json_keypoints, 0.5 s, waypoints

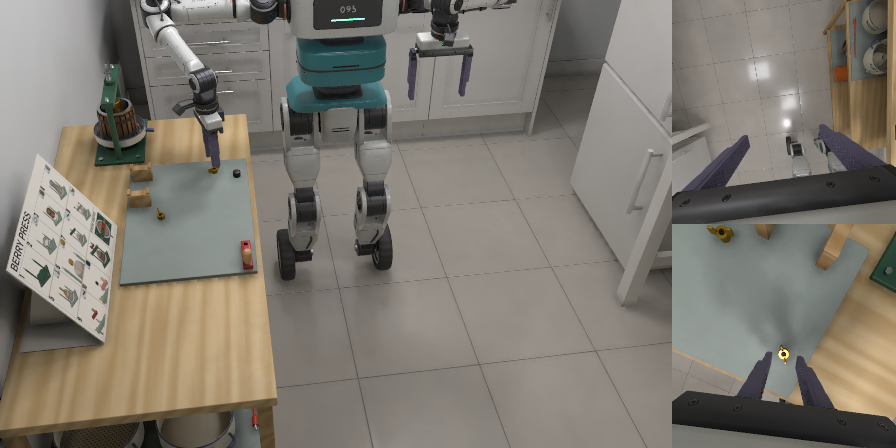R 325 -431 65, 1 1 -100, -96 -29 -1, 44. L 491 181 335, 0 0 -100, 0 -100 0, 128. Base. Camera 2127 -373 1354, -74 13 -66, 16 99 1
{"right": {"points": [323.8, -431.5, 184.5, 355.1, -421.3, 64.8, 294.1, -439.8, 64.2]}, "left": {"points": [490.5, 181.2, 455.3, 491.1, 107.2, 335.3, 491.0, 255.2, 335.3]}, "base": [0.0, 0.0, 0.000]}

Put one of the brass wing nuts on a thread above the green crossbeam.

{"right": {"points": [324.7, -431.8, 184.3, 356.0, -421.6, 64.5, 294.9, -439.9, 64.0]}, "left": {"points": [491.7, 181.2, 454.6, 491.9, 107.2, 334.6, 491.8, 255.2, 334.7]}, "base": [2.0, 0.0, 0.000]}
